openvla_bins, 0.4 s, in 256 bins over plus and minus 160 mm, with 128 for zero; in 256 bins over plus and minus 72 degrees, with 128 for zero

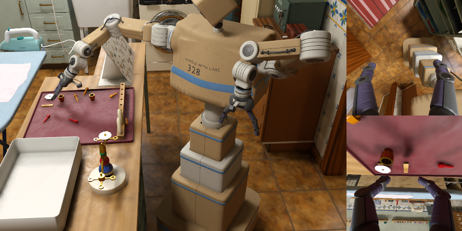R -620 -111 1920, -64 64 43, 3 58 -81, 62, tips 0 -40 146, 0 39 146. L 250 41 1404, 1 81 58, -84 -31 45, 126, tips 0 75 146, 0 -74 147. Base. Camera 1894, -1 -81 -58

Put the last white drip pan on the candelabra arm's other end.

103 107 172 128 134 131 127 128 128 128 128 128 128 128 128 128 128 128 128 255 128 128 128 128 128 128 128 128 128
